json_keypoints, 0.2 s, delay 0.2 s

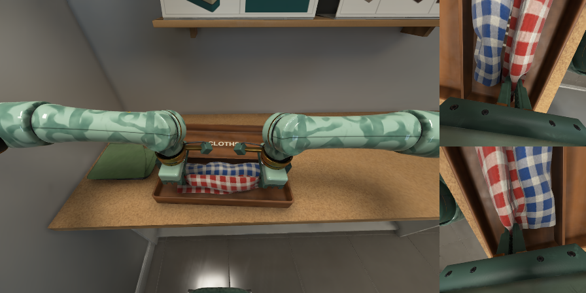R 429 -129 868, 6 2 -100, 100 -4 6, 4. L 439 116 868, 6 0 -100, -100 3 -6, 9. Base. Head 0 46. Camera 194 0 1267, 70 0 -72, 0 -100 0
{"right": {"points": [421.8, -131.1, 988.0, 417.3, -128.7, 867.5, 440.7, -129.6, 868.9]}, "left": {"points": [432.6, 116.2, 987.3, 425.1, 116.5, 866.7, 453.9, 115.6, 868.3]}, "base": [0.0, 0.0, 0.000], "head": [0.001, 0.799]}

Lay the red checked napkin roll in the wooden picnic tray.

{"right": {"points": [414.9, -130.7, 977.2, 415.0, -128.4, 856.7, 436.0, -129.3, 858.6]}, "left": {"points": [426.0, 116.4, 976.6, 422.8, 116.7, 855.9, 448.9, 115.8, 858.1]}, "base": [0.0, 0.1, 0.000]}
